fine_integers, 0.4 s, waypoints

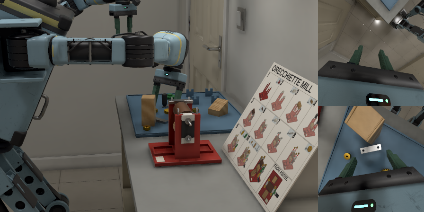R 494 -97 64, -26 -23 -94, -66 75 -1, 87. L 384 401 255, 0 0 -100, -89 -45 -1, 47. Base. Camera 279 -1715 543, 12 95 -28, 99 -12 -1
49381,-9706,6373,9874,-26256,1847,8688,38432,40110,25534,-26673,16484,-17,4681,0,0,0

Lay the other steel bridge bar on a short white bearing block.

47813,-11031,2414,9867,-26248,1844,8688,38430,40101,25531,-26673,16483,-14,4681,2,1,-1
